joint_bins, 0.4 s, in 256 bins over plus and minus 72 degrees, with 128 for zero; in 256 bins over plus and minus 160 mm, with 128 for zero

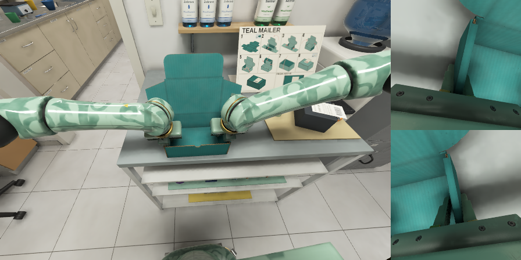R joints 116 37 -121 121 80 -77 120, 513 -158 31, 42 -2 -91, -6 -100 -1, 22. L joints 100 22 -103 107 87 -90 114, 525 46 20, 37 -3 -93, -7 -100 1, 9. Torso joints 225. Base. Head -8 50. Camera 192 -11 454, 64 -9 -76, -14 -99 0

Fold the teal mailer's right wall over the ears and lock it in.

128 130 128 128 128 129 126 21 128 128 128 128 128 128 128 0 128 128 128 128 128 128
